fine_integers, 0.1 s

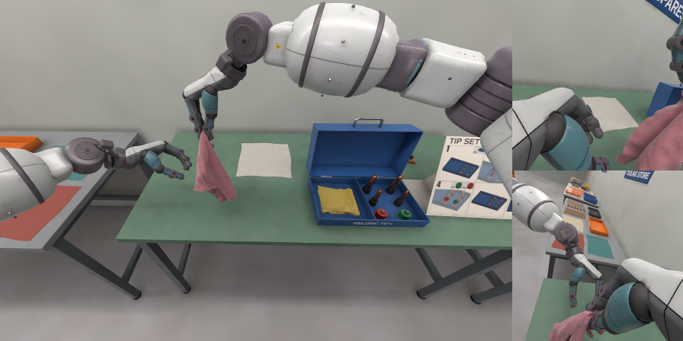R 657 139 353, -16 7 -98, 43 90 0, 0, tips 22 53 154, 33 66 156, 6 62 154. L 676 251 190, -13 -75 -64, -98 19 -1, 32, tips 21 -32 153, 30 -84 154, 6 -84 154. Base. Head 0 44. Camera 199 0 645, 72 0 -69, 0 -100 0
65660,13923,35346,-6579,-28970,-519,0,2211,5252,15440,3275,6558,15593,647,6167,15395,67625,25134,19024,15130,-18392,7193,3194,2130,-3185,15317,2964,-8416,15424,561,-8423,15419,0,0,0,4,7671

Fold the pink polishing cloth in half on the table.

65662,13922,35348,-6574,-28972,-517,5,2430,7984,14368,2884,4574,14792,687,5460,15042,67626,25137,19018,15130,-18392,7192,3198,2152,-3194,15332,2962,-8412,15399,559,-8421,15423,-13,-1,1,-6,7671
